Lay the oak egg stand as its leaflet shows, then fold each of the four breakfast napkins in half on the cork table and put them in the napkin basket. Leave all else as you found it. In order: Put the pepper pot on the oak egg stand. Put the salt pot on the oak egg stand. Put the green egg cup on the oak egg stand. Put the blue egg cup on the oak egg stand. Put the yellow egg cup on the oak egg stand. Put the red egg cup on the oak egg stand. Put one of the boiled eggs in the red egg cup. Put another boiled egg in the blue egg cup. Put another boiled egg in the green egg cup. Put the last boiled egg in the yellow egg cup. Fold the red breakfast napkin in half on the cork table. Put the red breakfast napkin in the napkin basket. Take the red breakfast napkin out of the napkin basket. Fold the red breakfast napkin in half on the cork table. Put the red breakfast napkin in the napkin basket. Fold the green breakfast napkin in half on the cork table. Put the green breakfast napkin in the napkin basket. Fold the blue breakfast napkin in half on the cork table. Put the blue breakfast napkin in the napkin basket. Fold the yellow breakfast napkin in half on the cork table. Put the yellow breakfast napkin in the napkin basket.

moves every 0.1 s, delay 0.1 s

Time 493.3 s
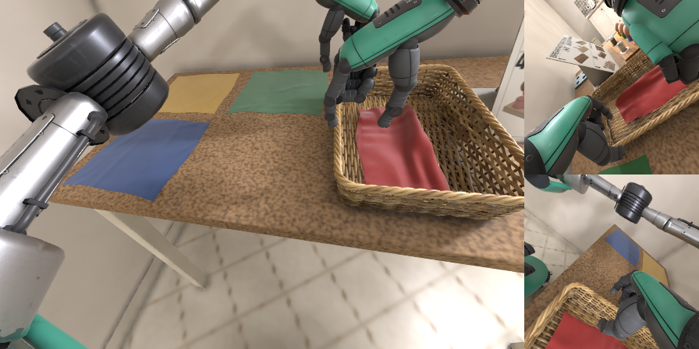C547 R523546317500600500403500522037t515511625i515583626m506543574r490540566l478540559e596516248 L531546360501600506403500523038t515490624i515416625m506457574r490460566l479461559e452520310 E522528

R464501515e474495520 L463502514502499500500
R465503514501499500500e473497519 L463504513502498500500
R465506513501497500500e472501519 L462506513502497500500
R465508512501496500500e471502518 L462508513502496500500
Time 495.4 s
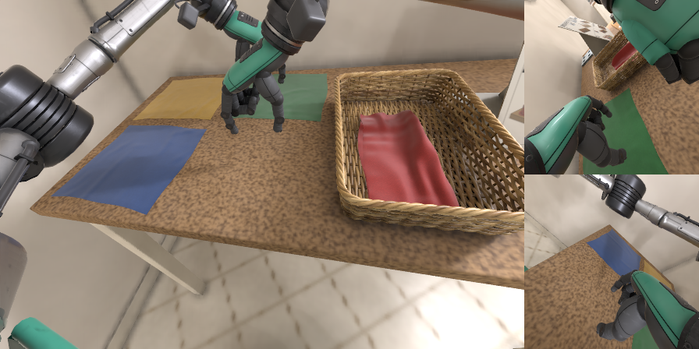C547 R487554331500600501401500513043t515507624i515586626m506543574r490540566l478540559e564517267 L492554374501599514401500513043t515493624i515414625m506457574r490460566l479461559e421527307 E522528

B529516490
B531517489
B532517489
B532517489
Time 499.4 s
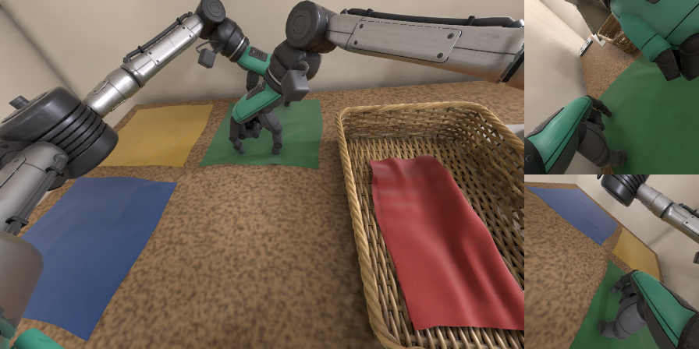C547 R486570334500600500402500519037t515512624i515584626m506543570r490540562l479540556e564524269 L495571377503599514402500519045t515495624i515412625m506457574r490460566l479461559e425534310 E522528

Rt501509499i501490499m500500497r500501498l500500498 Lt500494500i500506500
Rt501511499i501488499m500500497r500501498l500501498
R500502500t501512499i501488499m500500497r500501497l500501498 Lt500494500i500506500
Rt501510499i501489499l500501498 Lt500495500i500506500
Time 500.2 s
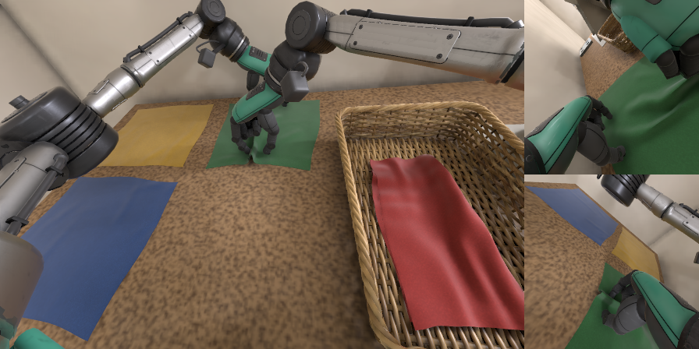C547 R485570334500600500402500519011t516530623i516568625m506544564r490542557l478542551e564524269 L495571377503599514402500520035t515488624i515419625m506457574r490460566l479461559e425534310 E522528

Rt500505499i500492498 Lt500496500i500505500
Rt500504500i500494499r500501499 Lt500496500
Rt500503500i501496500 Lt500495500i500505500
Rt500504500i501496500 Li501505500
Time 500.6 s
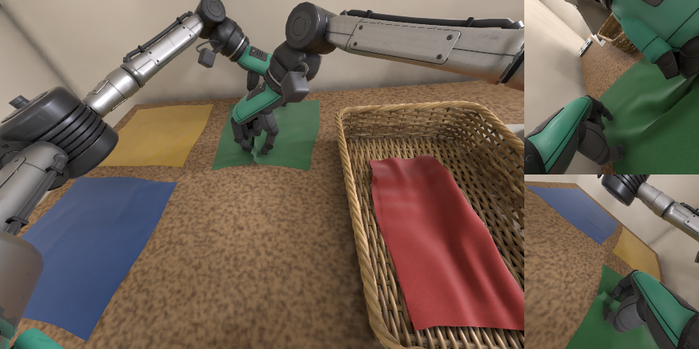C547 R486570334500600500402500519002t516535622i516560623m506545562r490543556l478542551e564525269 L495571377503599514402500520032t514486624i514422625m506457574r490460566l479461559e425534310 E522528

Rt500504499i501495499 Lt501496500
R500500500t500504499i500495499 L500500500t501496500i501505500
Rt500504499i500496499 Lt500495500
Lt500496500i500505500
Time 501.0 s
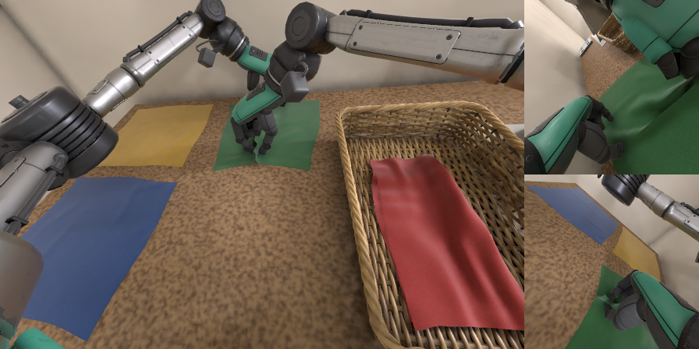C547 R486570334500600500402500519000t516539622i517557623m506545562r490543556l478542551e564524269 L495571377503599514402500519028t515483624i515424625m506457574r490460566l479461559e425534310 E522528

Ri500497500 Lt500496500i500505500
Rt500502500 Lt500496500i500505500
Lt500496500i500505500
R500499500t500504500i501496499 L500500500t500496500i500506500
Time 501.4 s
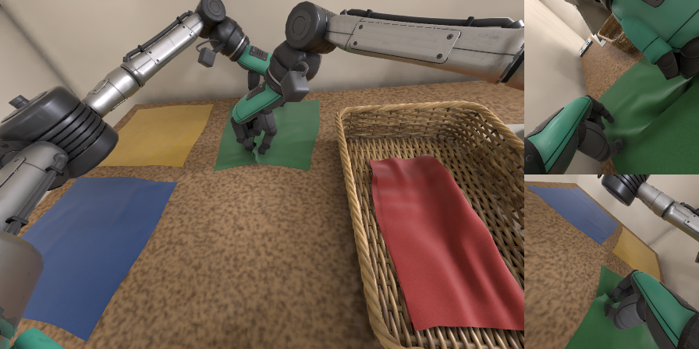C547 R486570334500600500402500519000t516540622i516555623m506545562r490543556l478542551e564524269 L495570377503599514402500520020t515478624i515428626m507457574r490460566l479461559e425534310 E522528

R500497500t500504499i501495499 L500498501t500496500i500506500
R500497500t500504499 Lt500496500i501507500
Rt500505498i501494498 Lt500496500i501506500
Lt500496500i501506500
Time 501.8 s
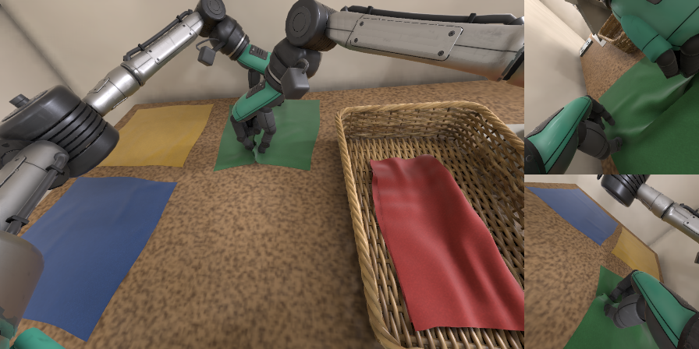C547 R486570334500600500402500519000t516540622i517555624m506545562r490543556l478542551e564524269 L495570377502599514402500520012t515473624i515435626m507457574r490460566l479461559e426534310 E522528

Lt500496500i500506500
Lt500496500i500506500
Lt500496500i501506500
Lt500499500i500501500
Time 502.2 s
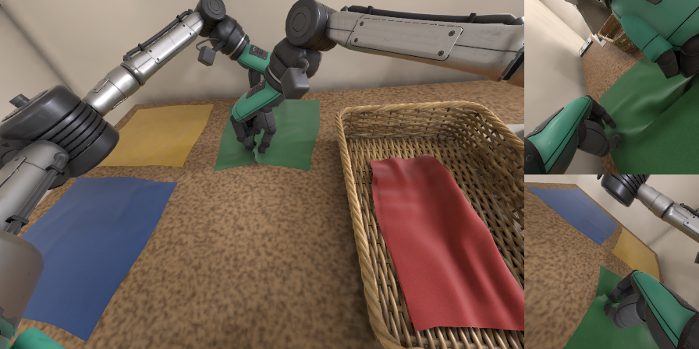C547 R486570334500600500402500519000t516540622i517555624m506545562r490543556l478542551e564524269 L495570377502599514402500520004t515469624i516442626m507457574r490460566l479461559e426534310 E522528

R501499500t500502499i500497499m500500502r500499501l501499501 Lt500506500i499489499
R502499500t499494501i499505501m500500504r500499502l501498503 L500499500t500513500i499483499
R503499499t499488502i498511502m500499509r500498505l501497506 Lt500517500i499480500
R503499499t499487502i498512502m500499506r500498508l501498507 Lt500518500i500481500
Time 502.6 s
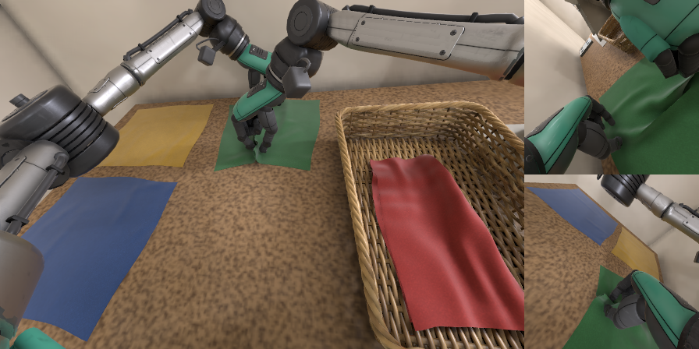C547 R486569334500600500402500519000t516539622i517555624m506544564r490542557l479541552e564524269 L495570377502599514402500520012t515473624i515435625m507457574r490460566l479461559e426534310 E522528

R503499499l500499505 L500499499t500514500i500485500
R503500499m500500502r500500504
Rm500500502r500500502l500500501
R501500500m500500502 Li500499500
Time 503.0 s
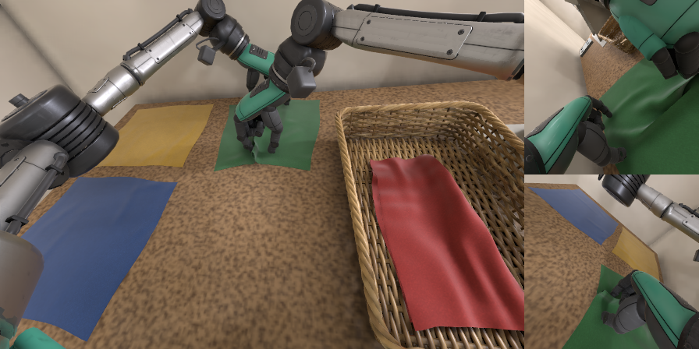C547 R487569334500600500402500519013t515527624i515567626m506543570r490540565l479539559e565524268 L495570377502599514402500520041t515491625i515414625m506457574r490460566l479461559e426534310 E522528

Rm500500502
Rm500500502
R500500500 L500501500
R500502500 L500503500
R500503500 L500504500
R500503499 L500504499
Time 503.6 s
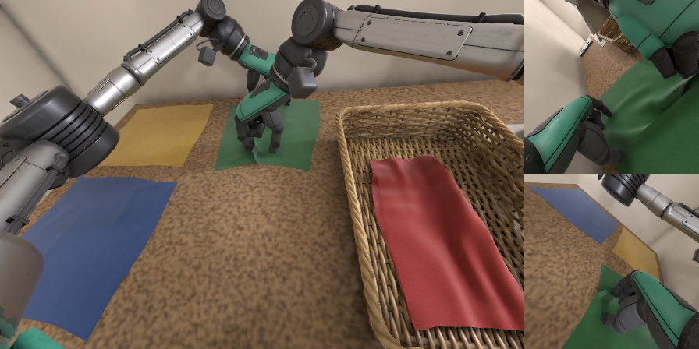C547 R488570334500600500402500519014t515526624i515567626m507543574r490540566l479539559e565524268 L495570377502599514402500520043t515493625i515413625m506457574r490460566l479461559e426534310 E522528

hold
R500503500 L500504500499500500500
Ri501499499
hold
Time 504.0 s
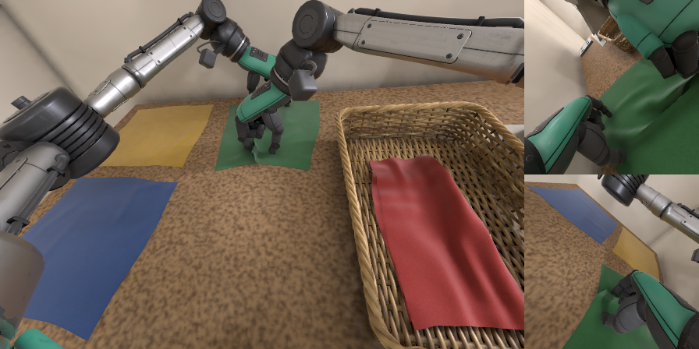C547 R488570334500600501402499520014t515526624i515567626m507543574r490540566l479539559e565525269 L495571377503599514402500519043t515493624i515414625m506457574r490460566l479461559e426534310 E522528

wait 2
Rt501502500 Li500502500
Rt501505500i500498501 Lt500495500i500505500
hold
Rt501505500i500497500 Lt501495500i501505500
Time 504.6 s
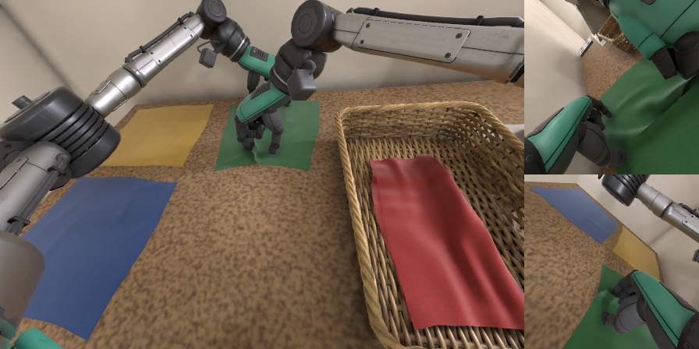C547 R488570334500600500402500519013t515527624i516566625m507543574r490540566l479539559e565525269 L495571377503599514402500519043t514494624i515414625m506457574r490460566l479461559e426534310 E522528

Rt500505500i500494500 Li501506500
Rt500504500
Rt500505500i500494500 Lt501500500
Rt500505500i501492500 Li501506500
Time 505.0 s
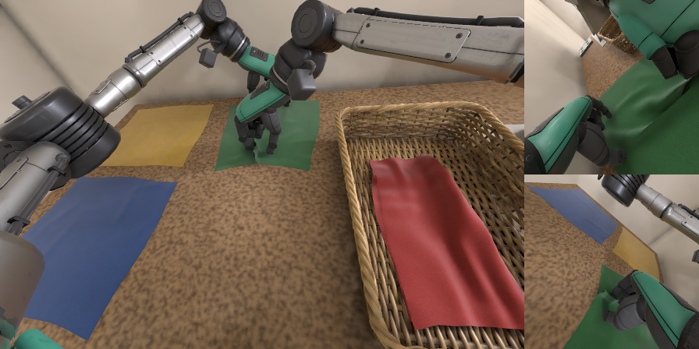C547 R487570334500600500402500519006t515532625i515563626m507543574r490540566l479539559e565525269 L495571377503599514402500520042t514493624i515416625m506457574r490460566l479461559e426534310 E522528

Rt500505500i501492499 Li500505500
Rt500505500i502490499 Li500505500
Rt500505500i502488498 Li500505500
Rt500505500
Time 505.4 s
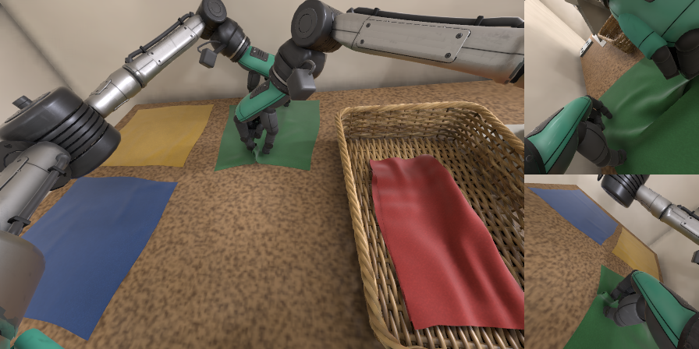C547 R487570334499600501402499519000t515538625i515561627m507543574r490540566l479539559e565525269 L495571377503599514402500520042t514494624i515417625m506457574r490460566l479461559e426535310 E522528

Rt500506500i502488497 Lt501497500i501502500
Ri501495499 Lt501492500i501507500m500500499r500499499l500500499
Rt500505498i501490497 Lt501488500i501511499m500500497r500500497l500500497
Rt501509496i502485495m500500497r500500497l500501498 Lt501487500i501513499
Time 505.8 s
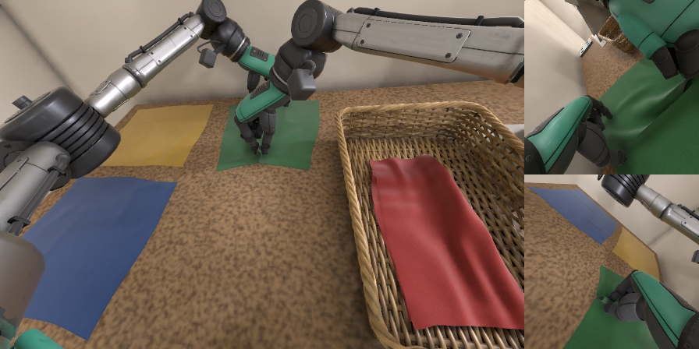C547 R487570334499600500402499519000t515542625i516556627m506543574r490540566l479539559e565525269 L495571377503599514402500520042t514494624i514418625m506457574r490460566l479461559e426535310 E522528

Rt501512495i503482494l501500497 Lt501487500i501512499m500500497r500500497
Rm500500497r500500497l501500497 Lt501486499i501508499m500500497r500500497l501499498
Rm500500497r500500497l501501497 L501503500t502486499i501506499m500500497l501499498
Rm500500497r500500497l501500498 Lt501485498i500505499m500500497r500500497l500499498
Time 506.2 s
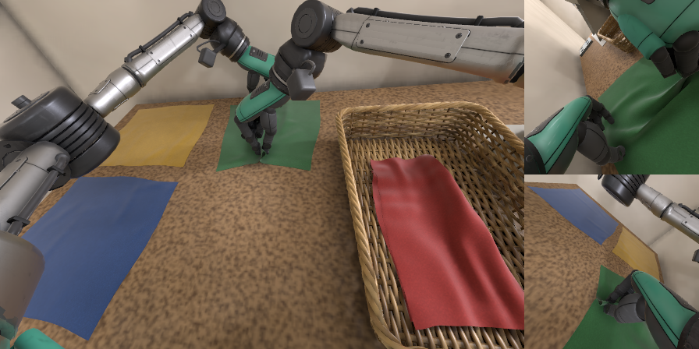C547 R487570334500600500402500519000t516541625i519553626m507543571r490540563l479539557e565525269 L495571377502599514402499519029t514488624i516432624m507457570r490460562l479460556e426534310 E522528

Rm500500497r500500497l500500498 Lt501487499i500505500m500500497r500500497l500500498
Rm500500497r500500497l500500498 Lt501488499i500505500m500500497l500500498
Rm500500497l500500498 Lt501490499i500505500m500500497r500499498l500499498
Rm500500497r500501498l500501498 Lt502489498i501505499m500499497l500499498
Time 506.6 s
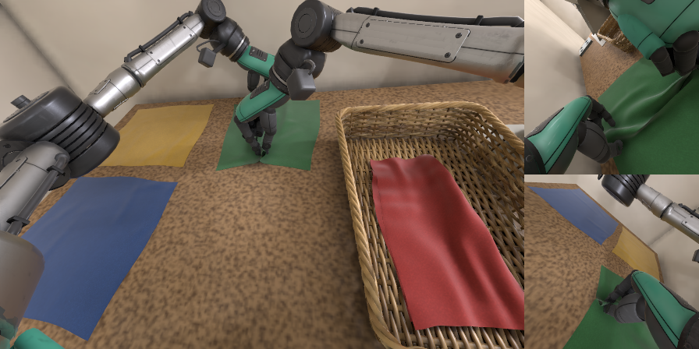C547 R487570334500600500402500519000t516541625i520553626m507544567r490540560l479539554e565525269 L495571377502599514402499519016t514478624i516438624m507457566r490460559l479460553e426534310 E522528

R501500500m500500497r500501498 L500500500500500500500t502490498i501505499r500499499
Rm500501498l500501499 Lt502491499i501505499m500499499r499499499
Rr500501499l500501499 Lt501495499m500499499
R500500500m500501499 Lt500496500i500503500r499499499
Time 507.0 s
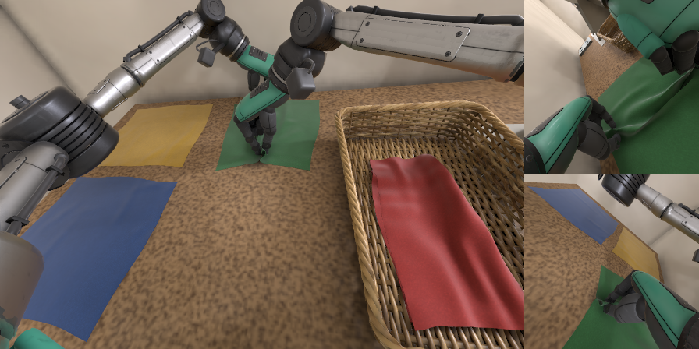C547 R487570334500600500402500519000t516541625i520553626m507544564r490541557l479540552e565524268 L494571377502599514402499519002t516467622i517444623m507456563r490459557l478459551e425534310 E522528

Rr499501499l500501499 L500500500t500496500i500503500r500499499
Rr499501499
Rr499501499 Lt500500501i500501500r500499499
Rr500501499 Lt499503501i499498501m500500502r500499501l500500501
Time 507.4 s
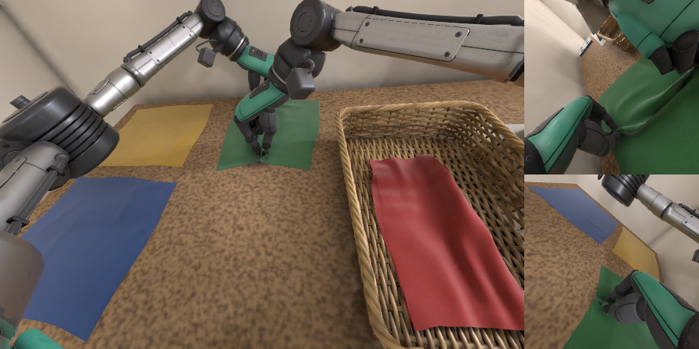C547 R487570334500600500402500519000t516541625i520553626m507545563r490542556l478542551e565524268 L495571377502599514402499519000t516464622i517447623m507455562r490458556l478459551e425534310 E522528

Lt499502501i499499501r500500501
Rr500501500 L500498500t499505501i499495502r500501502
L500495500t500512501i499486502m500503504r500502503l501502503
L501494499498500500500t500517501i499479501m500501505r500502508l501502506
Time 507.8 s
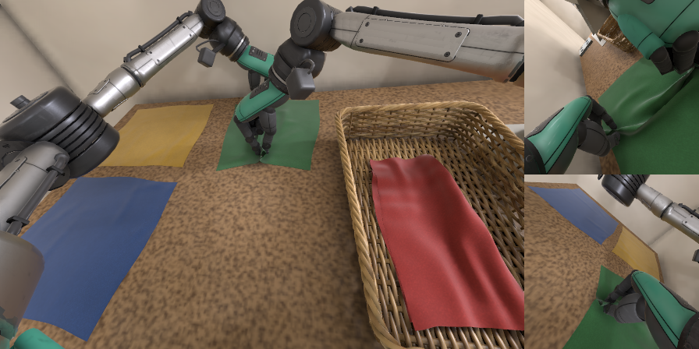C547 R487570334500600500402500519000t516541625i520553626m507545563r490543556l478542551e565525268 L495570377502599514402499519001t515466623i516445624m507455564r490458557l478458552e426534310 E522528

L502495499496500500500t500515500i499481500m499501508l500501504
L503497499495500501500t500509500l500500502
L505498498494500501500m500500505r500500502l500500502
L504499498494500501500i500499500l501501503
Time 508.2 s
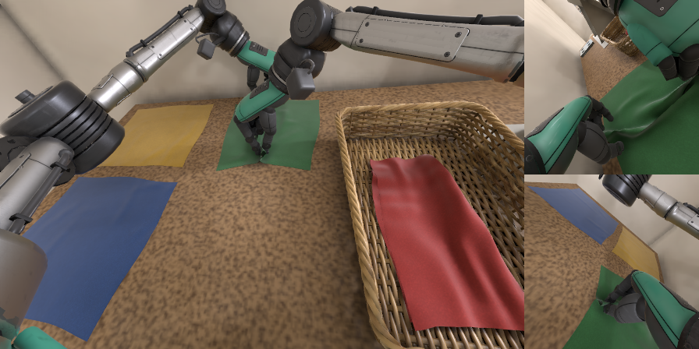C547 R487570334500600500402500519000t516541625i520553626m507545563r490543556l478542551e565524268 L495569377502600509402500519027t515482624i515423625m506457572r490460565l478460557e429533310 E522528

L504500498495500501500
L502500498497500501500
hold
L500500500
